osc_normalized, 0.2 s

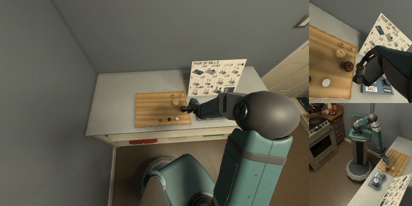R 355 433 131, -8 8 -99, 70 71 0, 11, tips 17 27 106, 18 64 108, 6 44 67. Base. Head 62 62. Camera -30 230 885, 22 42 -88, 88 -47 0

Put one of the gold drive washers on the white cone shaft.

[0.249, -0.077, 0.117, 0.007, 0.010, -0.120, 0.83, 0.000, 0.000, 0.000, 0.006, 0.005, 0.005, 0.000, 0.000, 0.007, 0.000, 0.000, 0.000, 0.000, 0.000]
